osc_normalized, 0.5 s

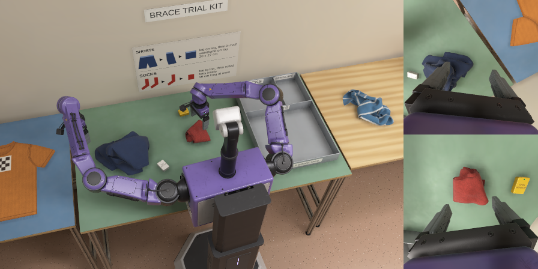R 500 -26 117, -1 0 -100, 96 28 -1, 94. L 492 549 223, 0 0 -100, 82 58 0, 92. Base. Camera -767 381 1770, 57 -19 -80, -30 -95 1

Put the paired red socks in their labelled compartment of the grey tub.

[-0.023, 0.051, -0.071, -0.002, -0.046, -0.046, -1.00, 0.000, 0.000, 0.000, 0.000, 0.000, 0.000, -0.96, 0.000, 0.000, 0.000]
